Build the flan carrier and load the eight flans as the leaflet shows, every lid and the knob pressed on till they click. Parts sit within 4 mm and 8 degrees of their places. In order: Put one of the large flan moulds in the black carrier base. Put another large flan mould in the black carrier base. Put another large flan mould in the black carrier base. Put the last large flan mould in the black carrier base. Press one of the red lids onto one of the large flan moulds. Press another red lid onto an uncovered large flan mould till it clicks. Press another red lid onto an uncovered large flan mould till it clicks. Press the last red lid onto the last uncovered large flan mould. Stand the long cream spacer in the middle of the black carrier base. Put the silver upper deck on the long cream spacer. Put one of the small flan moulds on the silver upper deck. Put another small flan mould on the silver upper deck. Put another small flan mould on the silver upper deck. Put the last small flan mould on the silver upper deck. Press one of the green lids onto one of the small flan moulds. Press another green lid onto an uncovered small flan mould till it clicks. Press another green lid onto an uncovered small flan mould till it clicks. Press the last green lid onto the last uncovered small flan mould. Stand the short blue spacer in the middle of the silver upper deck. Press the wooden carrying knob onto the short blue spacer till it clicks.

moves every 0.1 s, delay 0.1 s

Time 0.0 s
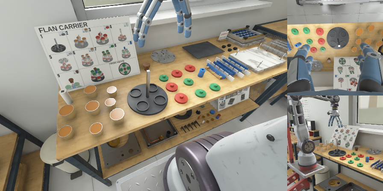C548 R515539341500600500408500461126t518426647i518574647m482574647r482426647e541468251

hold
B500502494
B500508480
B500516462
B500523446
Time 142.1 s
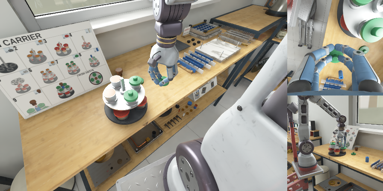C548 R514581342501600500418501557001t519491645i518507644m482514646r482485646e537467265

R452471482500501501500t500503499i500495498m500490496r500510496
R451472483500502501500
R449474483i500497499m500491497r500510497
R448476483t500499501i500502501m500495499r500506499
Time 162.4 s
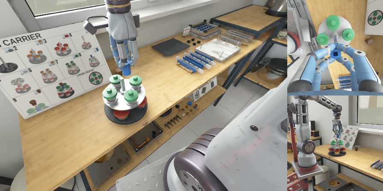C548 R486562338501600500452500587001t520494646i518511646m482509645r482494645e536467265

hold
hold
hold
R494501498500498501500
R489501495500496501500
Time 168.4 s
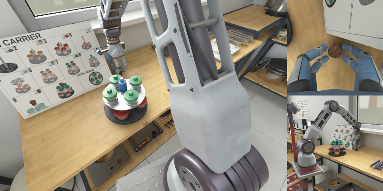C548 R467606394500600500440500580034t519475646i518524647m482525647r482476647e504492324

Rt500507500i500494500m500493500r500506500
Rt500504500m500495500r500501500
Rt500502499i500494498m500495498r500506498
Rt500506497i500488495m500489496r500513495
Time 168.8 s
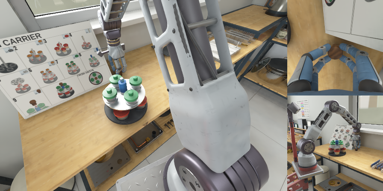C548 R467608394500600500440500580021t519482647i518519647m482519647r482480647e504493324

Rt500511495i500482492m500484493r500519492
Ri500483493m500484494
R501494498
R502484496
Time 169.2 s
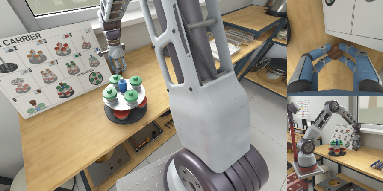C548 R467608394500600500440500580017t519483646i518517646m482517646r482482646e504493324

R505472488
R509464476
R513460465
R515461460
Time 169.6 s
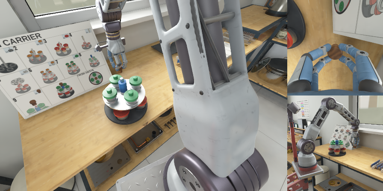C548 R470594385500600500440500580017t519483646i518517646m482517646r482482646e510484313

R515464458
R515465457
R515465456
R516465456
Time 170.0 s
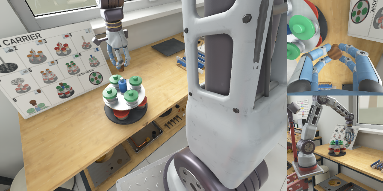C548 R475581370500600501440499580017t519483646i518517646m482517646r482482646e516476299

R516467456
R516468455
R515470455
R514473458
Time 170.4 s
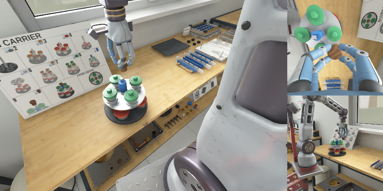C548 R482568351500600501440499580017t519483646i518517646m482517646r482482646e527469280

R512482466
R508494478
R504503490
R501505496
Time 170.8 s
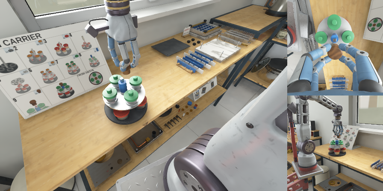C548 R486563339500600500440500580017t519483646i518517646m482517646r482482646e536467266

R500504499
hold
hold
hold
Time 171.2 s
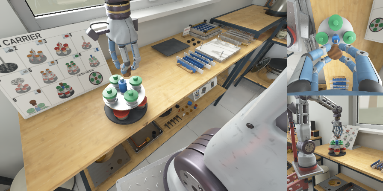C548 R486564339500600500440500580017t519483646i518517646m482517646r482482646e535467266

R495501498
R490501495499499500500
R488502494
R491502496499499500500
R495503498
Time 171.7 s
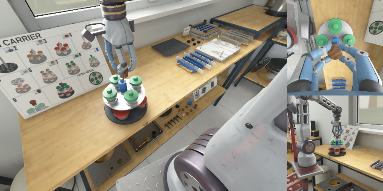C548 R482565337500600499439501579017t519483646i518517646m482517646r482482646e534467267

R498504499
R500505500
R500506500
R500506500
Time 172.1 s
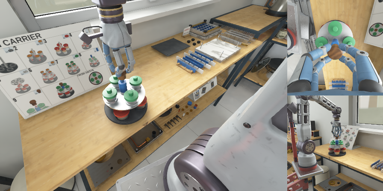C548 R482566337500600499439501579017t519483646i518517646m482517646r482482646e534467268

R500506500
hold
hold
hold
